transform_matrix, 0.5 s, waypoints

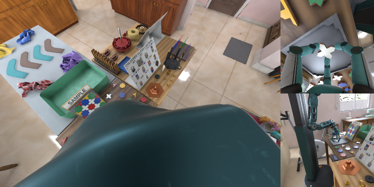R 248 105 38, 0 0 -100, -87 50 0, 48, tips 0 -32 152, 28 16 152, -28 16 151. Base. Camera 84 -24 850, 37 -16 -91, -40 -92 0
matrix: -0.496 -0.868 0.000 0.248 -0.868 0.496 0.001 0.105 -0.001 0.000 -1.000 0.038; gripper: 0.048; thumb: 0.000 -0.032 0.152; index: 0.028 0.016 0.152; middle: -0.028 0.016 0.151
base: 0.000 0.000 0.000

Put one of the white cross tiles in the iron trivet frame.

matrix: -0.495 -0.869 0.001 0.248 -0.869 0.495 0.001 0.105 -0.001 0.000 -1.000 0.024; gripper: 0.033; thumb: 0.000 -0.023 0.149; index: 0.017 0.010 0.148; middle: -0.017 0.011 0.148
